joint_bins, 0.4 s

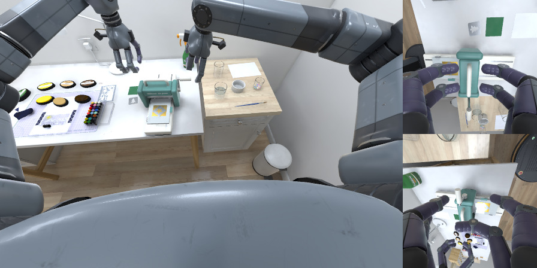R joints 95 40 -88 110 89 -76 -108, 654 -10 1181, 21 25 -95, -98 5 -21, 85, tips 22 -52 176, 22 52 176, -22 -20 143, -22 -98 172. L joints 90 42 -83 63 -93 96 18, 734 266 1147, 0 0 -100, 100 -5 0, 40, tips 22 30 156, 22 -30 156, -22 -29 156, -22 30 156. Torso joints 758. Camera 115 -5 1561, 48 -4 -88, -8 -100 0

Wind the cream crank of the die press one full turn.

done
